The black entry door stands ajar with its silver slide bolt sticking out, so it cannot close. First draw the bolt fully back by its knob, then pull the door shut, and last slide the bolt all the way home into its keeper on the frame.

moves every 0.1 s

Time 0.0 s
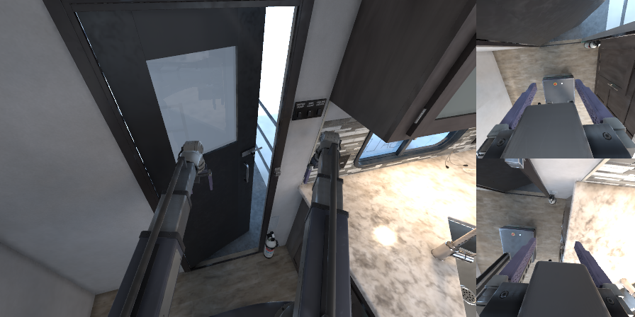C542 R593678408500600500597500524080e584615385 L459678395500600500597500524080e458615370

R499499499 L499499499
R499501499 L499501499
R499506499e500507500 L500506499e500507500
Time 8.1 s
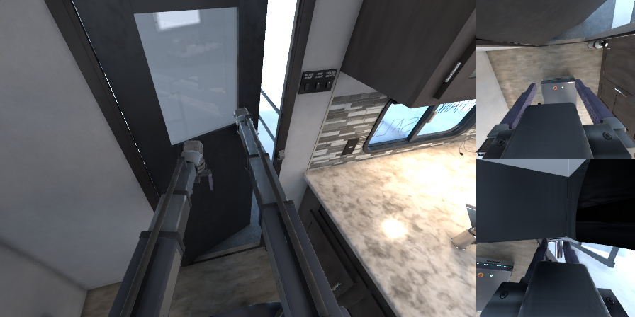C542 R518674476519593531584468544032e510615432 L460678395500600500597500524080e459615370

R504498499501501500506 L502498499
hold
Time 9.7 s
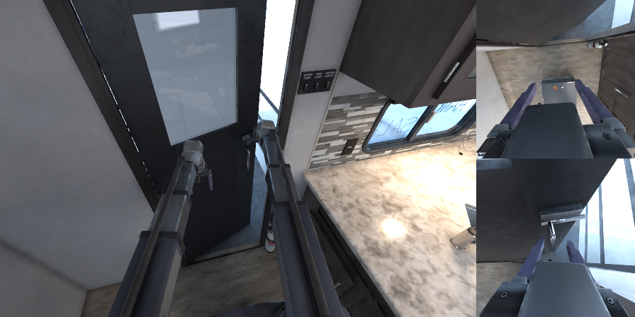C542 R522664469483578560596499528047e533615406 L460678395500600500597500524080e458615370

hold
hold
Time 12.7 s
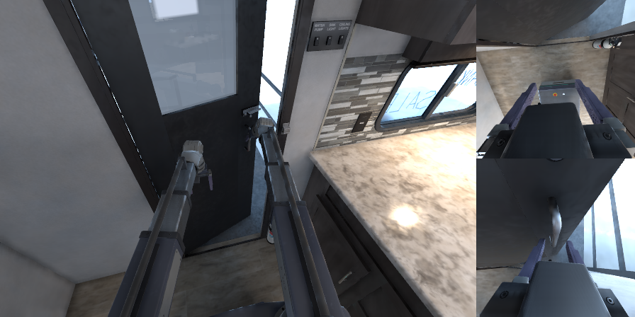C542 R519663476482577562596500528044e532615411 L459678395500600500597500524080e458615370

R494498520500499500487
R495498515
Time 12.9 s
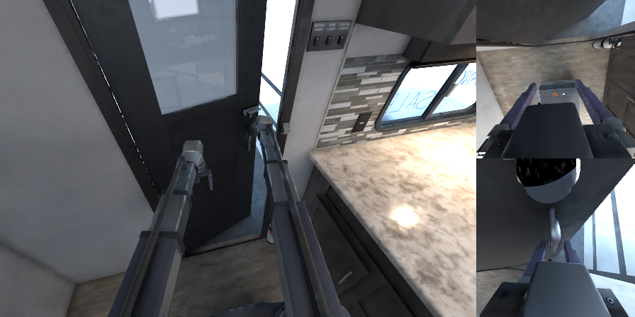C542 R518663480482577561596500529031e531615416 L459678395500600500597500524080e458615370

R497498508
hold
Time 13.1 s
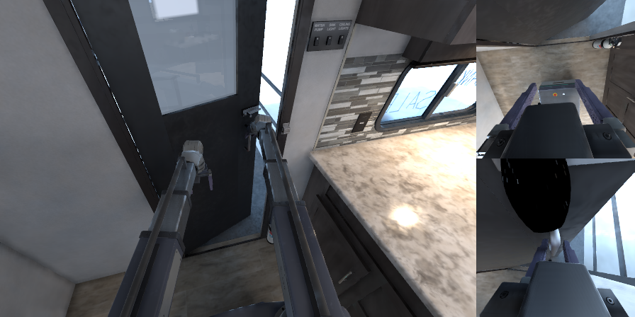C542 R518663481481577562596500529031e530615418 L460678395500600500597500524080e458615370

hold
R500498499500500500470
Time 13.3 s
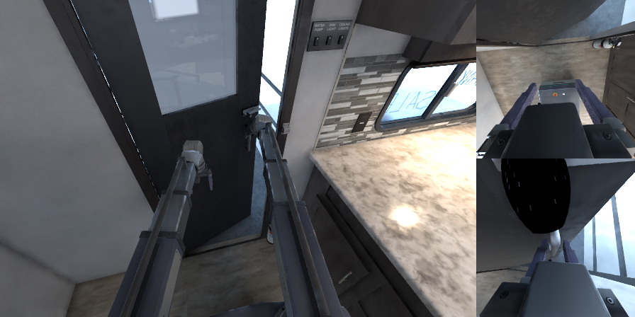C542 R518663481481577562596500529031e530615418 L459678395500600500597500524080e458615370

hold
hold
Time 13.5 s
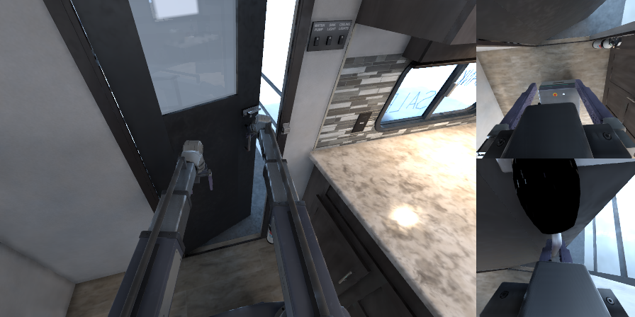C542 R518663481481577562596500529014e530615418 L460678395500600500597500524080e459615370

hold
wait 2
R503498496500501500500
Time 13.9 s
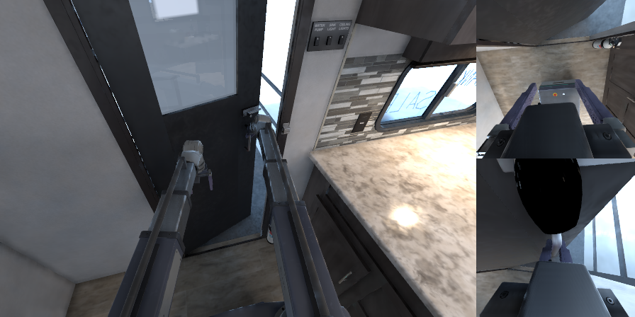C542 R518663481481577562596500529014e530615418 L460678395500600500597500524080e459615370

R507498490500503500500
R511498481500505500500
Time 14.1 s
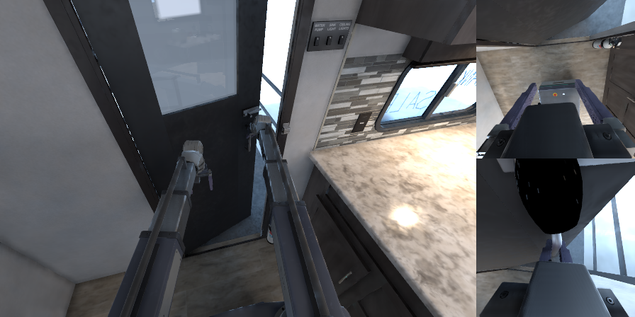C542 R518663480482577562596500528014e530615416 L460678395500600500597500524080e459615370

R515499472500507500500
R517499463500508500500
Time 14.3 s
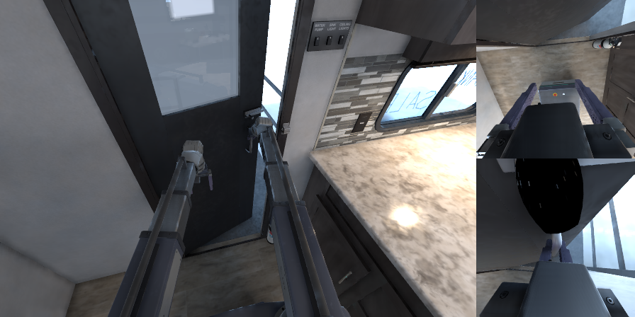C542 R520663475485577563597500523014e531615411 L460678395500600500597500524080e459615370

R519499456500509500500
R519499452500510500500
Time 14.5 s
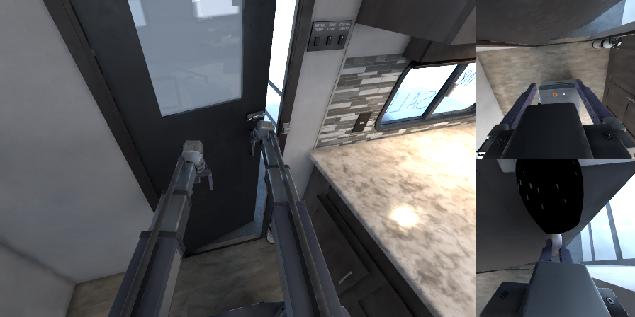C542 R524663467489577563598500517014e532615402 L460678395500600500597500524080e459615370

R517499451500510500500
R515499453500510500500
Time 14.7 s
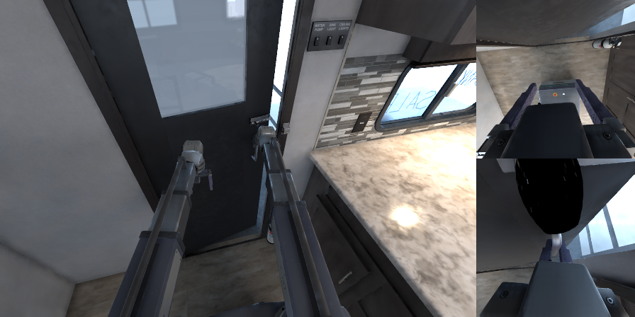C542 R527663457493577564599500510014e532615392 L460678395500600500597500524080e459615370

R512499458500509500500
R510499464500507500500
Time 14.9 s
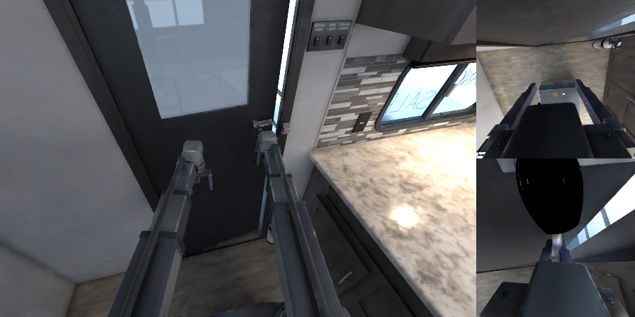C542 R529663448498577564600500504014e532615383 L460678395500600500597500524080e459615370

R507499470500506500500
R506499475500505500500
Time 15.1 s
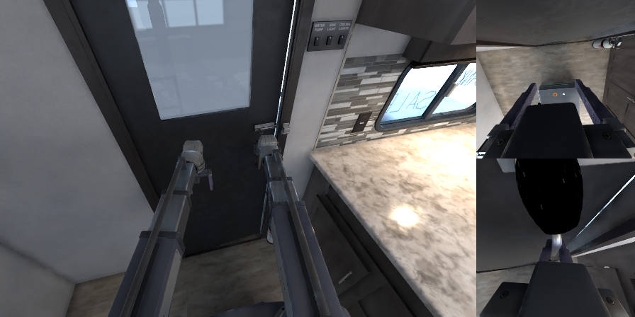C542 R530663442500577564600500499014e531615377 L460678395500600500597500524080e459615370

R505499480500504500500
R504499485500503500500
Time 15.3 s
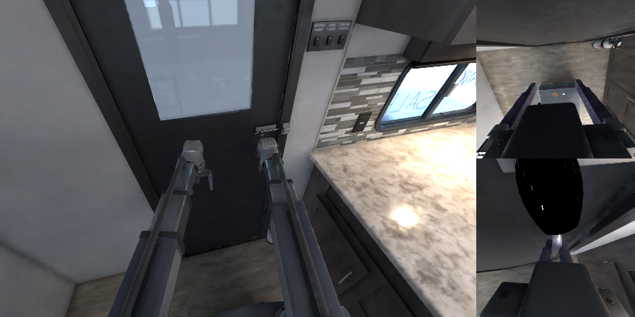C542 R531663437502577564600500496014e531615372 L460678395500600500597500524080e459615370

R503499490500502500500
R503499493500502500500
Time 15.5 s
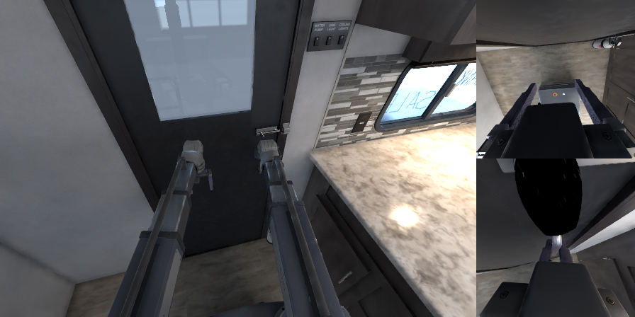C542 R531663435503577564600500495014e531615370 L460678395500600500597500524080e459615370

R502499495
R502499494
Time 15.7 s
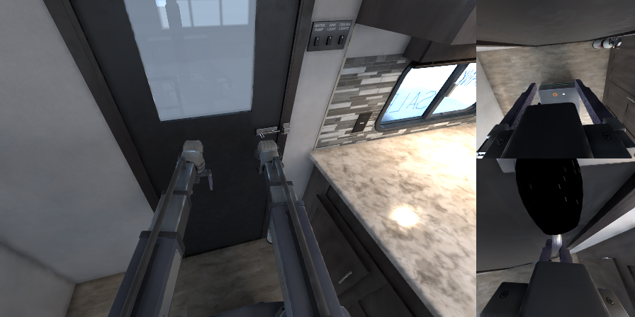C542 R531663434504577564600500494014e531615369 L460678395500600500597500524080e459615370

R502499494500501500500
hold
hold
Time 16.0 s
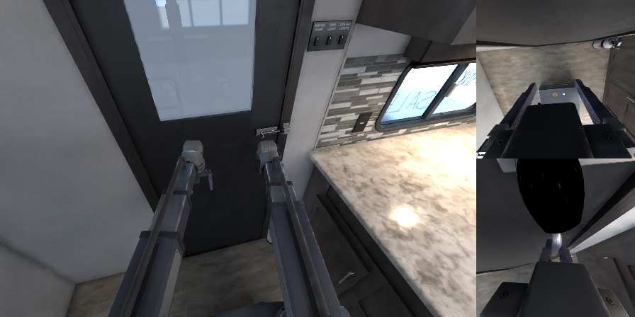C542 R531663434504576564600500494014e530615369 L460678395500600500597500524080e459615370

R502499496500500500512
R502499497500500500518 L500498499
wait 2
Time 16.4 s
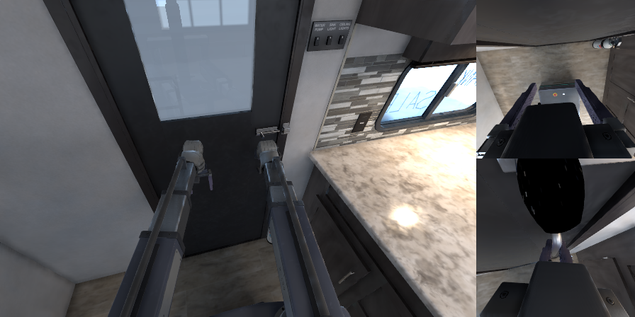C542 R531663434504576564600500494014e530615369 L460678395500600500597500524080e459615370

hold
hold
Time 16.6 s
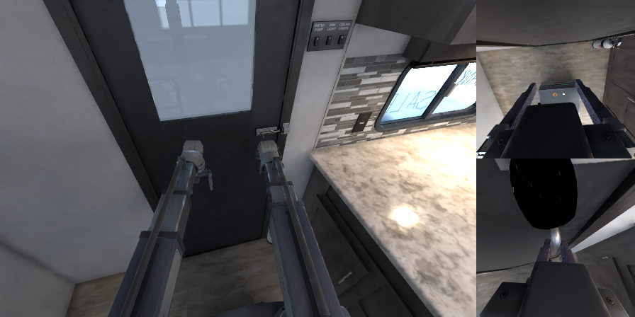C542 R532663434504577564600500493026e530615369 L459678395500600500597500524080e458615370

hold
hold
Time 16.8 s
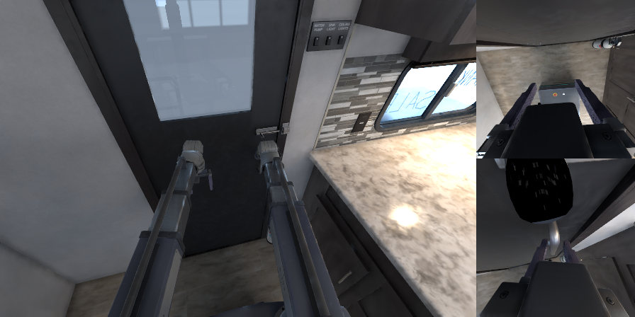C542 R532663434504577564600500494032e530615369 L459678395500600500597500524080e458615370

R499499500 L500499500
R499499499500500500506
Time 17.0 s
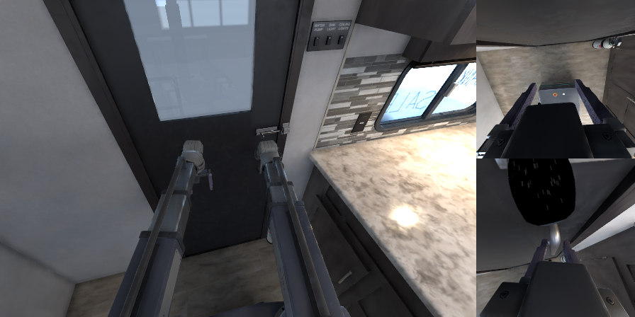C542 R532663434504577564600500494036e530615369 L459678395500600500597500524080e458615370

R500499498
R500499496
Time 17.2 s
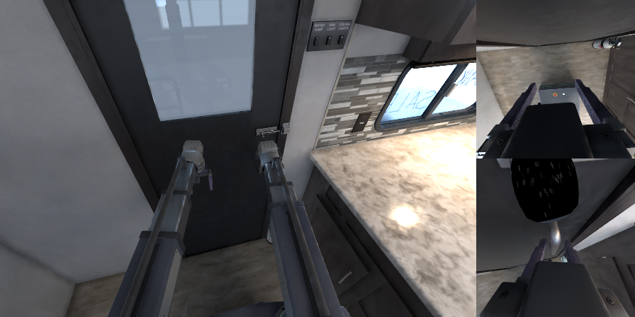C542 R532663434504577564600500494038e530615369 L460678395500600500597500524080e458615370

R499502487498498500500
R498505478495496499504
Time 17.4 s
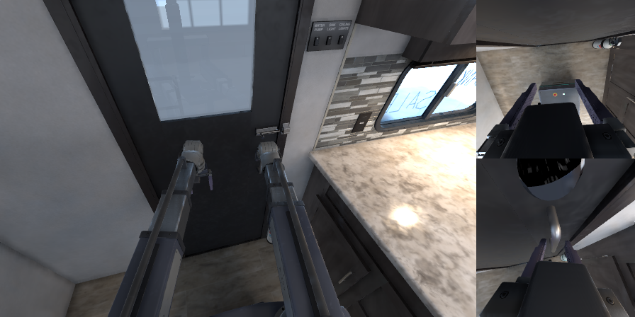C542 R531664431503578563600500495042e531615367 L460678395500600500597500524080e458615370

R498510475492493499500
R499514477488491498500
